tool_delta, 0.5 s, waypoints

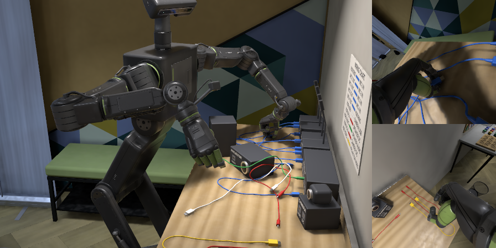R 94 506 1067, 46 84 29, 19 22 -96, 8, tips 18 31 106, 18 64 108, 6 44 74, -10 40 66, -21 39 60. L 406 779 1937, 6 99 9, 64 3 -77, 17, tips 15 -29 124, 24 -61 125, 7 -61 125, -10 -41 66, -21 -39 59. Base. Camera 794, 0 35 94, 100 0 0

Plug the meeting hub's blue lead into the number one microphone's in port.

R500499500500500500499t500500500i500500500m500500500r500500500l501500499 L500499502500500500495t500502500i499504500m500508500r500500500l500500500 B500500500
